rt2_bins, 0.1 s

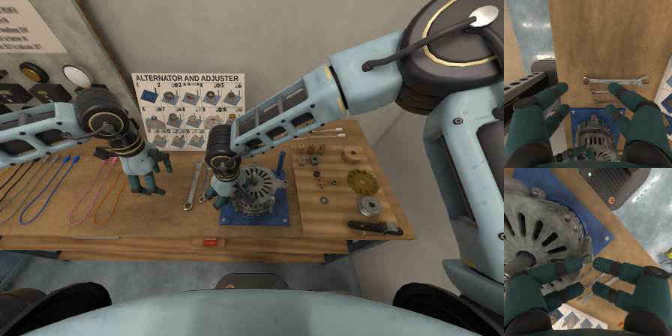R 362 67 109, 6 6 -100, -68 74 0, 10, tips 19 -13 109, 19 13 109, -19 13 109, -19 -13 108. L 379 260 164, 1 0 -100, 100 0 1, 55, tips 19 35 132, 19 -36 131, -19 -35 131, -19 35 131. Base. Head 0 54. Camera 126 2 577, 58 0 -81, 0 -100 0

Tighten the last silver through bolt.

0 124 129 129 126 128 171 231 128 128 128 128 128 128 128 128 128 128 128 128 128 128 128 128 128 128 130 128 128 128 128 128 128 128 128 128 128 128 128 128 128 128 128 128
